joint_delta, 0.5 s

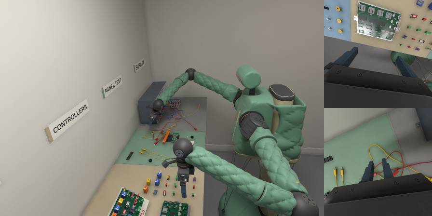R joints 112 34 -115 104 78 -68 82, 850 -109 135, 42 -7 -91, -16 -99 0, 24. L joints 116 103 -92 116 -85 113 -165, 456 700 255, 0 0 -100, 0 -100 0, 110. Torso joints 573. Base. Camera 342 1438 987, 23 -89 -40, -97 -20 -10

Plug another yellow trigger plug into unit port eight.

R478370524422519467586500 L500500500501501500501500 B500500500
